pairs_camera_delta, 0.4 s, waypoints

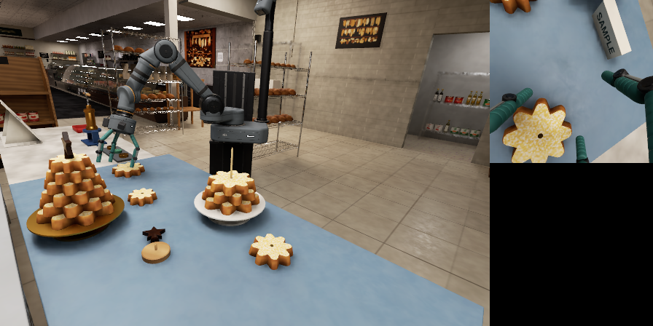R -547 4 1040, -21 98 -2, -35 -10 -93, 128. Camera 1249, 6 -94 -33

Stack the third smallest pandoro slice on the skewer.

position x=+26 y=-23 z=+76 rotation rx=-0.3 ry=+1.7 rz=+0.2 grip=-3
